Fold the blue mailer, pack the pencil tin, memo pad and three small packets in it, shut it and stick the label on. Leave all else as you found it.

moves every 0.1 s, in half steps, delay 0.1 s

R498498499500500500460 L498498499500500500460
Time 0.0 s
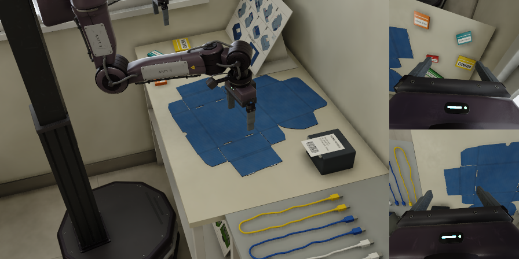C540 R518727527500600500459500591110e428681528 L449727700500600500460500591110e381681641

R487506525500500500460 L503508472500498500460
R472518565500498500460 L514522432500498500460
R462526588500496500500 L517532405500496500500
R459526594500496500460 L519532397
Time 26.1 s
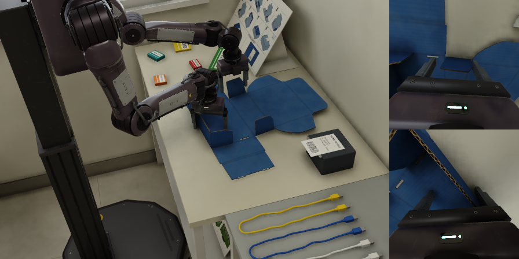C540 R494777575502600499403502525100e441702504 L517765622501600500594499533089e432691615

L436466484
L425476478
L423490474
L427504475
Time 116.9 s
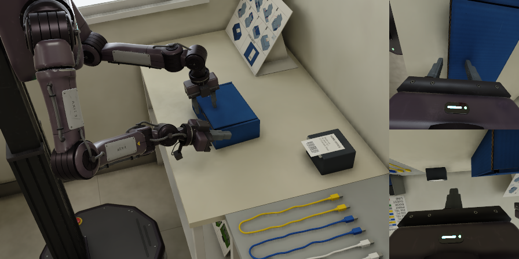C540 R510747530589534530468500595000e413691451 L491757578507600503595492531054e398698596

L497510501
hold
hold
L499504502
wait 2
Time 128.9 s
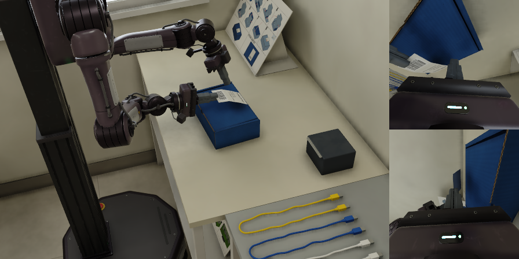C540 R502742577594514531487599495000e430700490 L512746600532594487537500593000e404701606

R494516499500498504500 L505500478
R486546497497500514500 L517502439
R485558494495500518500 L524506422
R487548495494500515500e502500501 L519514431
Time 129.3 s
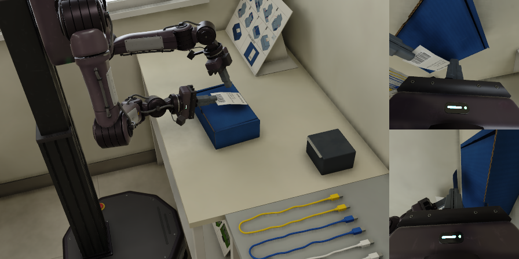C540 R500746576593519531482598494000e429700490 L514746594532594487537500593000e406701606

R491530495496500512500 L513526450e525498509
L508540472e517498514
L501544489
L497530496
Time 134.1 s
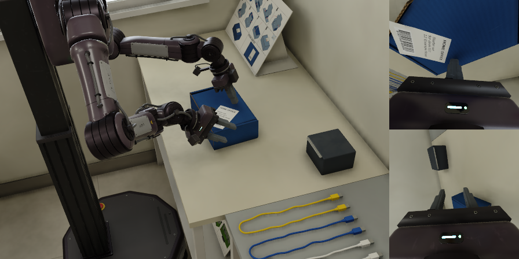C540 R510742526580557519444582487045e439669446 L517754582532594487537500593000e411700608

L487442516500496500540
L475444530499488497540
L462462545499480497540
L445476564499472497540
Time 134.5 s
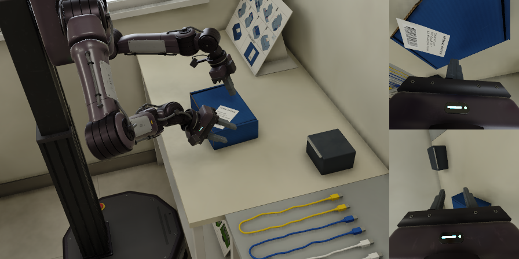C540 R510742526580557519444582487045e439669446 L515745585533594489533500595000e408701610

L435484579500468496537
L432486584500466496500
L432486584500466496500
L431486581500466496500
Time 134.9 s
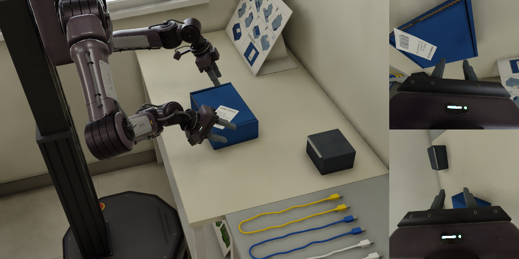C540 R510742527580557519444582487045e439669446 L502741601538593497510500599045e393703618

L430488583500464496500
L432488584502464496500
L433486582501466498500
L446488566499474497500
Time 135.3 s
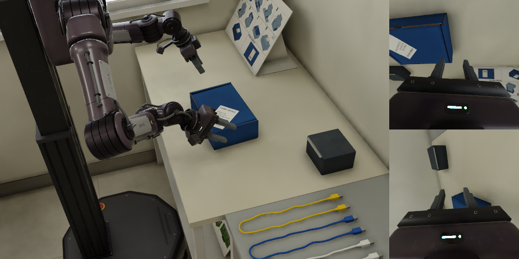C540 R510742526580557519444582487045e439669446 L487738619540591507483499599045e376700626

L461492547499480497500
L478496524
hold
hold
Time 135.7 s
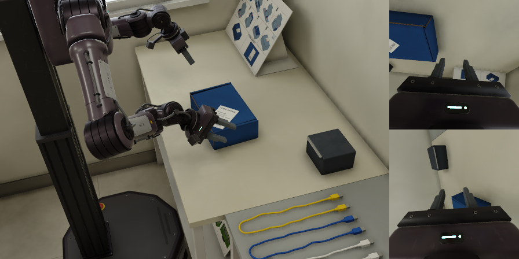C540 R510742526580557519444582487045e439669446 L478736629540591513469501595045e367697625

hold
B500499501
B498493503
B495482508
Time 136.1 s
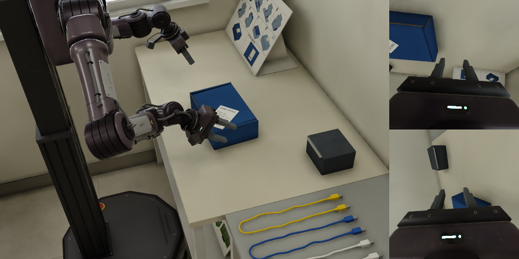C540 R510742527580557519444582487045e439669446 L478736629540591513469500595045e367697625

B492469515
B490458520
L500496491503500499500 B488450523
B487447524
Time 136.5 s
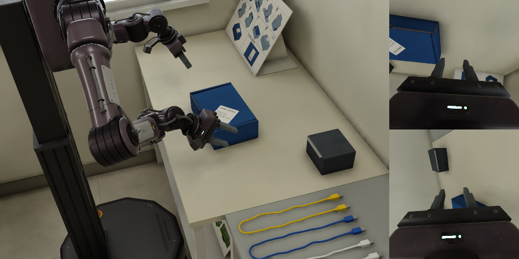C540 R511742520579557522445582484045e444668436 L475736621540591514465501594045e364697612

B488448524
B489453522
B491460519
L497502505 B493471514
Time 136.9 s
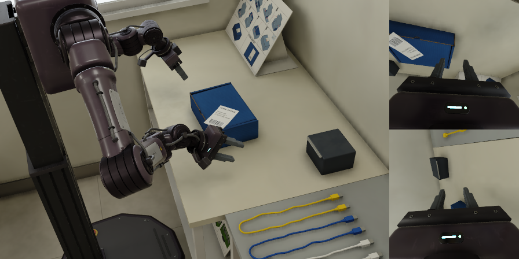C540 R514742503577557528446582481045e453669417 L472736602539590518458500591045e361697587

B496484508
hold
hold
hold
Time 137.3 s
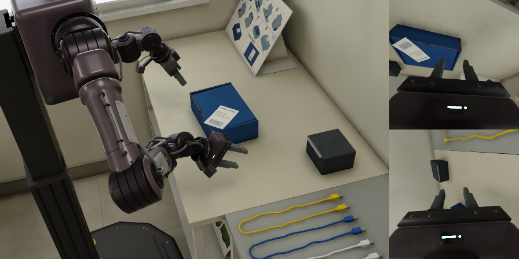C540 R516742498576557530447582479045e457669410 L470736596538590519456500590045e360697576

hold
hold
hold
hold
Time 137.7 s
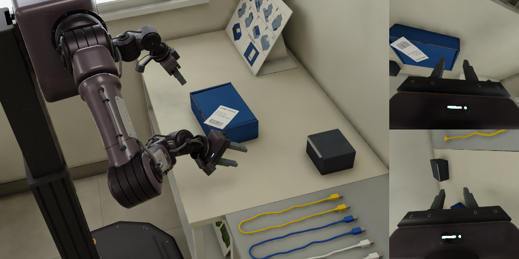C540 R516742500576557530447582479045e457669410 L470736597538591519456500590045e360696578

hold
hold
hold
Le496498512
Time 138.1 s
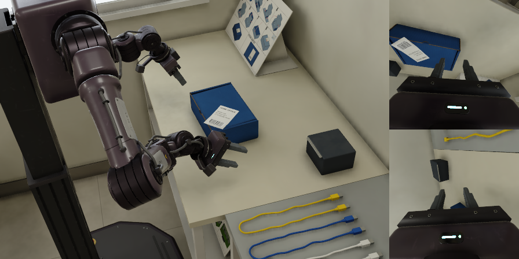C540 R516742499576557530447582479045e457669410 L470736597538591519456500590045e360697578

Le493496521
Le496496520
Le499496515
Le501498514
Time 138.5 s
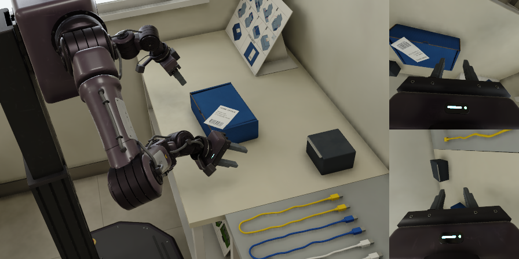C540 R516742499576557530447582479045e457669410 L470736597538590519456500590045e359696582

Le504498514
Le506500514
R497498501500500500460 L498498499498500499471e508500518
R500500530505500512460 L502504488491494488500
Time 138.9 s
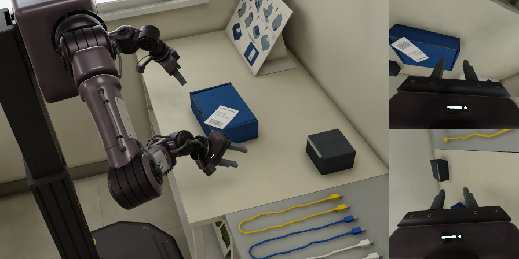C540 R516742499576557530447582479045e457669410 L470736597538590519456500590045e360695587

R503504574512502532460 L506510472478482473500
R503504599515504544500 L507514461471476462500
R501502600516504547500 L509514462470474459500
R501502596515504544469 L509512462471476462500
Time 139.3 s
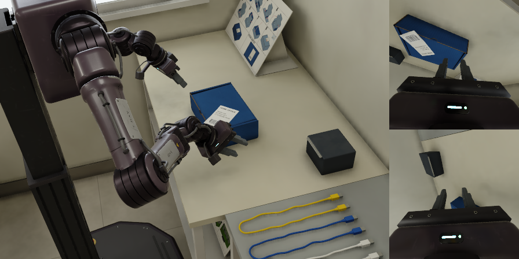C540 R517743513564569533431571486031e460672414 L472738591551585512447520583023e353690591

R504502593515502544500 L509512462472476460500
R504502593517502545500 L507512461472474460500e470490459
R503504599517504548500 L508514459470472459500
R503506608516504550500 L509514457469472456500
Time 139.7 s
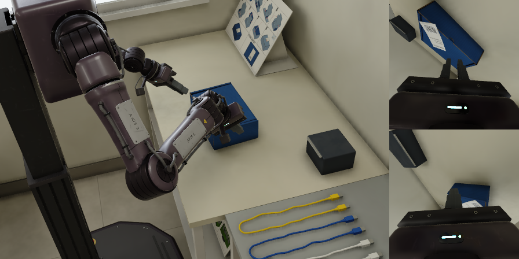C540 R518744534540582541411546495000e463685430 L474741583573568507444553564016e345687585

R500512606517502548500 L509514457467472455500
R495520595517502545500 L510516456467472455500
R489524567512502536500 L511516454467470455500
R489524542507502524500 L509514453467470455500
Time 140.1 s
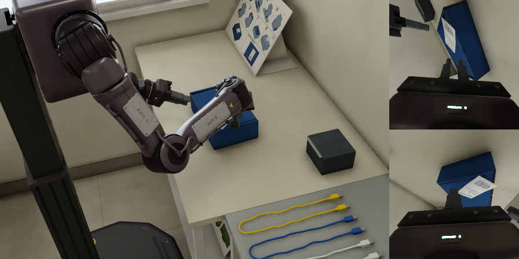C540 R519747556511585551401512502000e468693457 L477745574589543511456582536016e344687571

R493516517505500512500 L510514456468472453500
R495504504503500504500 L513516455468472453500
L516522458472476463500
L517530464478482473500e566522463
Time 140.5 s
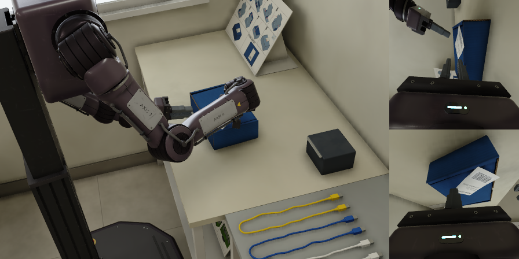C540 R518751562501584554400500503000e470693464 L480749564596515524483598505016e352690554

L517532477488490484500e557524492
L515530492e541518504
L508520502
L499506502500500500500
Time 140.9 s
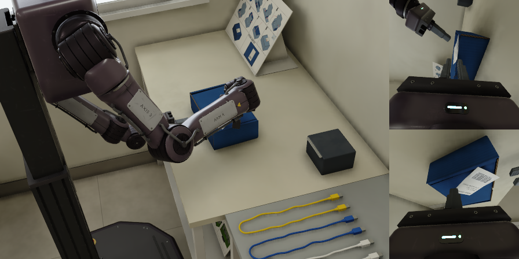C540 R518751562502584554400500503000e470693464 L484756558595506532496600494016e364695550

hold
hold
hold
hold
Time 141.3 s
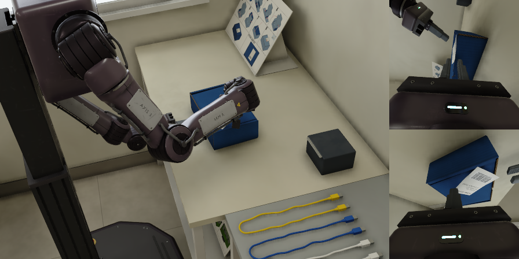C540 R517751562502584554400500503000e470693464 L484756559595506532496600494016e365695550

R500500500
R500500500
hold
hold
R501516498 L515502506
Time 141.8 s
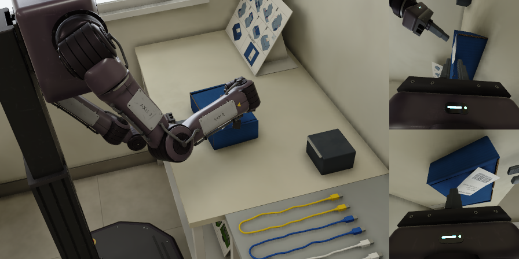C540 R518751562502584554400500503000e470692464 L484757559595506532496600494016e364695550

R504534497 L529504509
R503532499 L531502510
R500520500 L522498510e519510510
R496512498 L511498506e513508514
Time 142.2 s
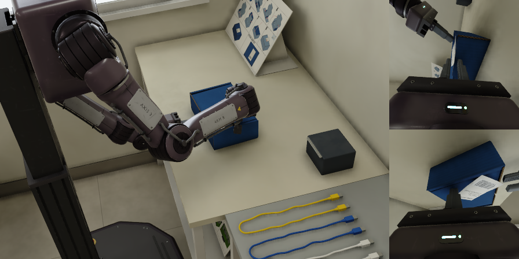C540 R519756562501584554400500503000e470693465 L489757560595506531496600494016e369696550

L504500502e508506511
hold
L501500503500500500484
hold
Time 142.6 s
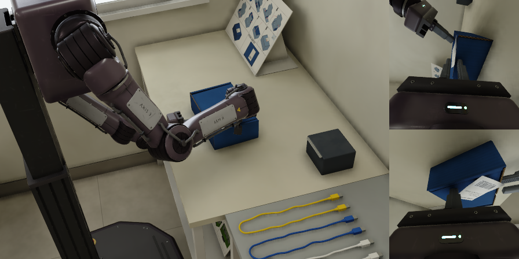C540 R519756562502583555400501503000e470693465 L491757561595506532496600494016e370697552

hold
hold
hold
hold
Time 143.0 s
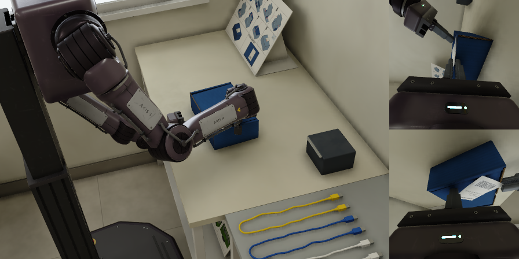C540 R519756562502583555400501503000e470693465 L491757561595506531496600494000e370698552

L500496500498500499500
L499492502491500504500
L499488502485500510500
L499484502481500515500
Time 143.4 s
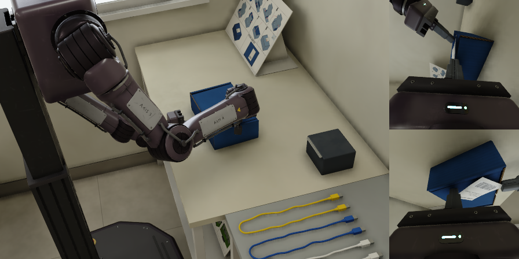C540 R519756562502583555400501503000e470693465 L491756561595509531494599490000e369697552

L501482503479500514500
L499488502486500509500
hold
hold
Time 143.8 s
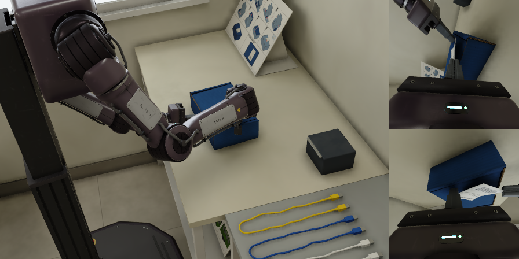C540 R519756562502583555400501503000e470693465 L491753561593521529485597478000e364695552

L503488504489500508500
L504476509476500515500
L507472513475500516500
L507476513479500514500
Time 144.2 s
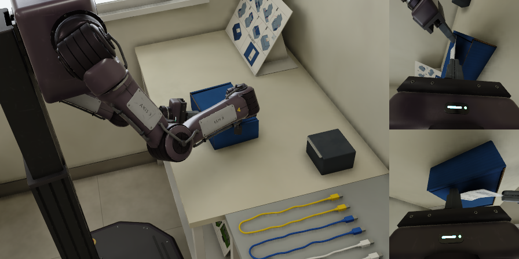C540 R519756562502583555400501503000e470693465 L492750562592530526479592468000e362694551

L502482508486500509500
L501486503
L500488500
L500490500
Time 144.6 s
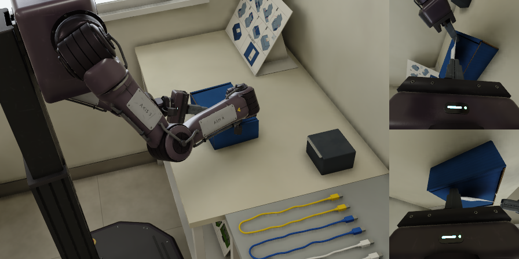C540 R519756562502583555400501503000e470693465 L493747564590537523474588461000e360693551

hold
L497498501
hold
hold
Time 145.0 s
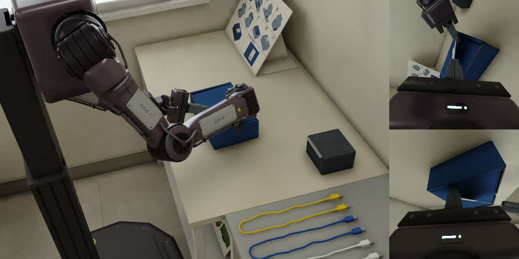C540 R519756562502583555400501503000e470693465 L493746564590537524474588461000e359693551

R495498497 L499494515506516494500
R496486498 L498490529509532487500
R501480503493508501500 L497490539511538483500
R505480503487514502500 L497492539511538483500
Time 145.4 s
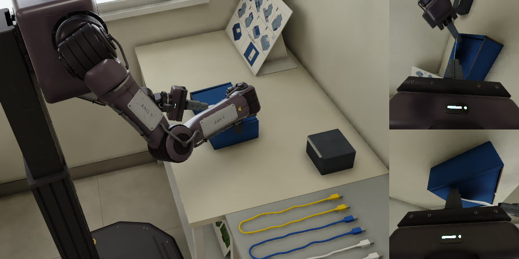C540 R519755561502584554400500504000e470693465 L493745567594531511474591469000e357694559

R506482501486516501500 L498496538510538485500
R507484499486516501500 L502498535512540486500
R507484499485516503500 L503500533513540484500e527496603
R510484499485518503500 L503502533510536485500e533492595
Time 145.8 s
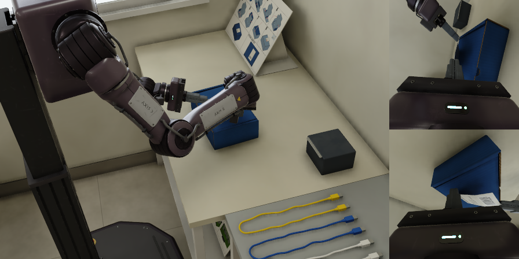C540 R521751562507590544401500516000e471692468 L493744576597520485478596485000e357695581

R507484499486518501500 L501502528508530489500e534492573
R505488498486516501500 L500500521506522492500
R503490499 L498498508503512495500
R502494496497502501500 L498498499501504498500
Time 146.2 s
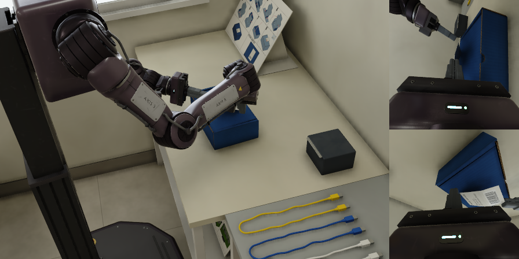C540 R523748562510594533404500528000e472691474 L493745582593514467483598494000e363693597

hold
hold
L499500497
R498500499
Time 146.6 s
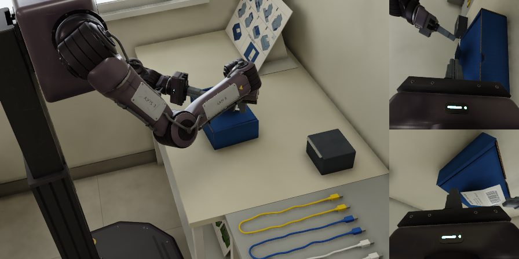C540 R523748562510594533404500528000e473690475 L493745581593514466484598494000e364693598

L498506499
L499518497500500504500
R490500519 L499526497498500508500
R478500558 L498528499498500508500
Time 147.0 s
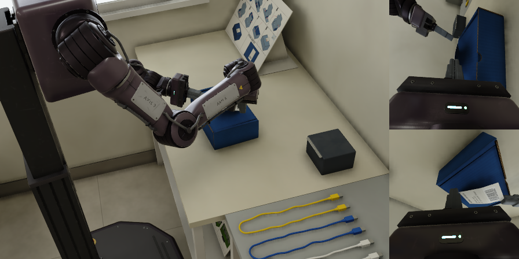C540 R523748562510594533404500528000e473690475 L493748581593516466481598494000e364693598

R472502578 L500524500497500505500
R474506574 L500520500498500504500
R481520553 L498512499
R488534530
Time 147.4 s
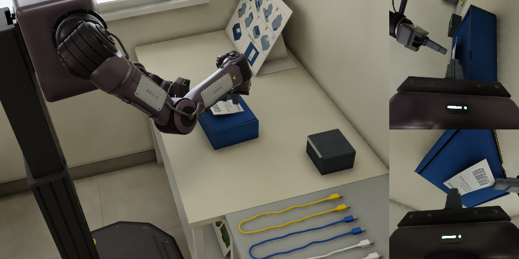C540 R517750578509594532404500528000e473688485 L494753582592518466478597492000e367694598

R494536511
R498526499
R497516496
R497514494
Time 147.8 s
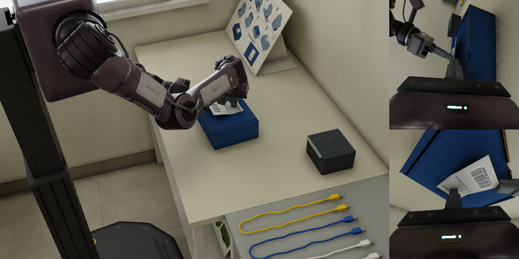C540 R516756581510594533404500528000e473687488 L494753582592518466478597492000e367694598

R497516494
hold
L499500497499500502512
hold
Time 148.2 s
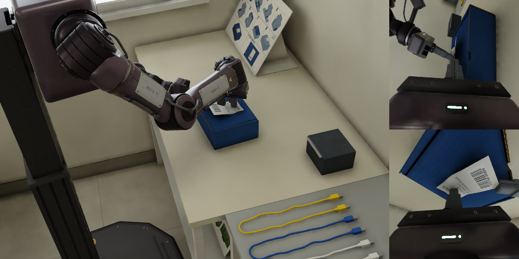C540 R516756581510594533404500528000e473687488 L494753582592519466477597492000e367694598

hold
hold
hold
hold
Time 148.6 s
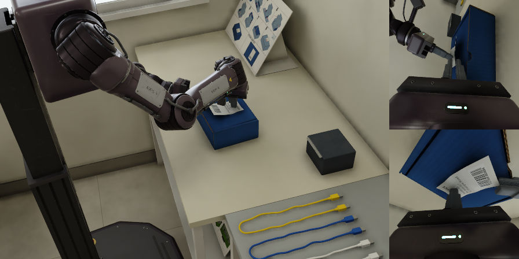C540 R516756581510594533404500528000e473687488 L493753581592519466477597492012e367694597

hold
hold
L495498502
L484494505
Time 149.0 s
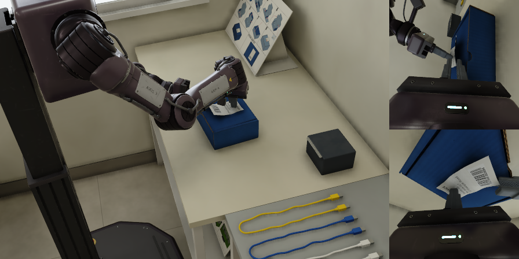C540 R516756581510594533404500528000e473687488 L493753581592519466477597492012e367694597

L469492511
L457492516
L464492512
L484496505
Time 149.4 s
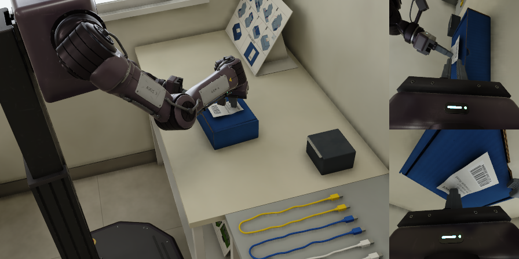C540 R516756581510594533404500528000e473687488 L486752584592519466477597492012e362692599

L497498501
hold
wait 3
L502500496
hold
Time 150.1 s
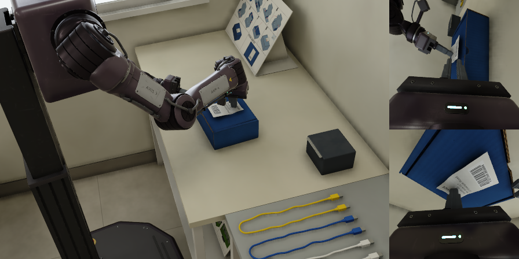C540 R516756581510594533404500528000e473687488 L485751585592519466477597492012e360691599

hold
hold
R497504496 L475492512500500500518
R498494499 L452486526
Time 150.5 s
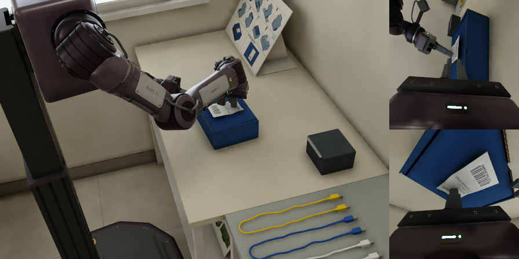C540 R516756581510594533404500528000e473687488 L485751585592519466477597492012e360691599

R491484495 L441484530
R480478491 L442482528
R460486481 L443482526501500498500
R449500477 L446482525
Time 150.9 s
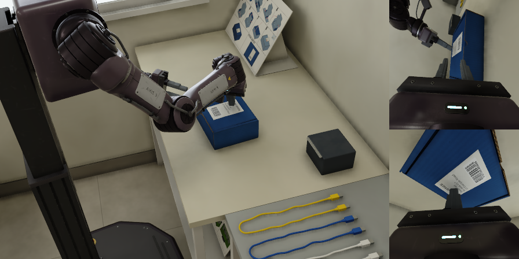C540 R513754580510594533404500528000e472688487 L473748592592519466477597492030e351685602

R463516485 L456486522
R485526494 L471490516
R499524497 L486496509
R500516496
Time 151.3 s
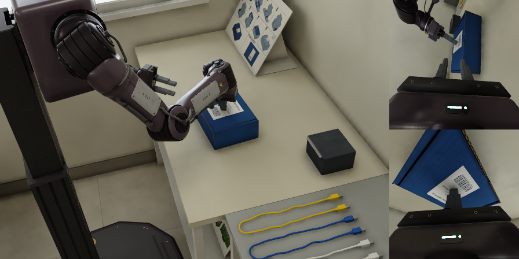C540 R507757578510594533404500528000e468692482 L464745596592519466477597492030e345679603

R498518495
R498516495
R500508496 L501500498
R499498497
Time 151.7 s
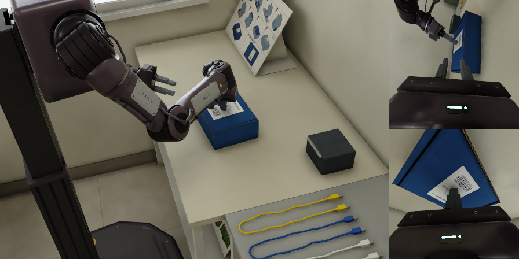C540 R507757578510594533404500528000e468692482 L464745596592519466477597492030e345678604

R494486494
R482478491
R461484484
R447498481
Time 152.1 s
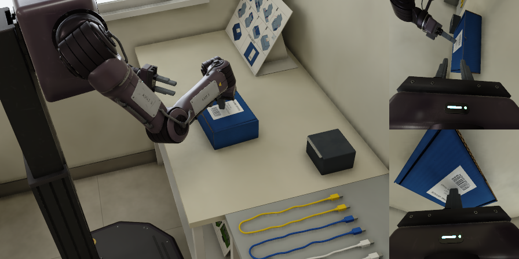C540 R505754577510594533404500528000e467693481 L464745596592519466477597492030e344678604

R462514486
R488526493
R499526497
R497516496
